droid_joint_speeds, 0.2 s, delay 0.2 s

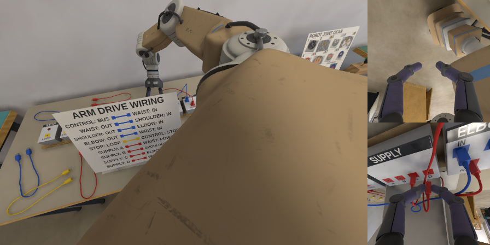R joints 86 43 -131 55 -56 56 -94, 364 -383 929, -24 52 -82, -93 -37 4, 7, tips 0 -13 146, 0 10 146. L joints 143 40 -102 131 -83 58 -109, 214 262 1236, -22 3 -98, -30 -95 4, 28, tips 0 23 146, 0 -22 147. Torso joints 617. Base. Head -65 60. Camera 45 -62 1470, 21 -46 -86, -91 -42 0

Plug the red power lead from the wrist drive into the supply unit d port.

[-0.12, 0.02, 0.08, 0.02, 0.10, -0.11, 0.02, 1.00, 0.000, 0.000, 0.000, 0.000, 0.000, 0.000, 0.00, 0.00, 0.00, 0.00, 0.00, 0.00, 0.00, 0.77, 0.000, 0.000, 0.000, 0.000, 0.000, 0.000, 0.000, 0.000, 0.000, 0.00, 0.00, 0.00]
